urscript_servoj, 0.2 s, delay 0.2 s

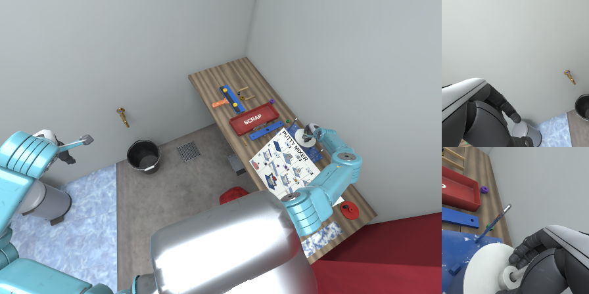R joints 22 78 -58 48 102 -16 7, 332 -758 121, 2 -2 -100, 75 -66 3, 44, tips 15 17 125, 22 75 125, 4 76 126. L joints 99 47 -58 110 66 -115 68, 459 263 555, 3 1 -100, -94 -34 -3, 14, tips 15 -26 124, 15 -67 125, 7 -43 74. Torso joints 493. Base. Camera 62 31 1107, 38 -27 -88, -46 -88 8
servoj([0.3801, 1.3532, -1.0088, 0.8448, 1.7774, -0.2803, 0.1178]) # right
rq_move(138) # right
set_thumb([0.015, 0.017, 0.125]) # right
set_index([0.022, 0.075, 0.125]) # right
set_middle([0.004, 0.076, 0.126]) # right
servoj([1.7257, 0.8278, -1.0104, 1.9269, 1.1593, -2.0092, 1.1924]) # left
rq_move(219) # left
set_thumb([0.015, -0.026, 0.124]) # left
set_index([0.015, -0.067, 0.125]) # left
set_middle([0.007, -0.043, 0.074]) # left
set_torso([0.493])
set_base([0.000, 0.000, 0.0000])

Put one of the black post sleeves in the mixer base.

servoj([0.3815, 1.3657, -1.0139, 0.8605, 1.7669, -0.2809, 0.1369]) # right
rq_move(129) # right
set_thumb([0.015, 0.015, 0.125]) # right
set_index([0.022, 0.078, 0.125]) # right
set_middle([0.004, 0.078, 0.125]) # right
set_middle([0.007, -0.044, 0.074]) # left
set_base([0.000, 0.000, 0.0003])
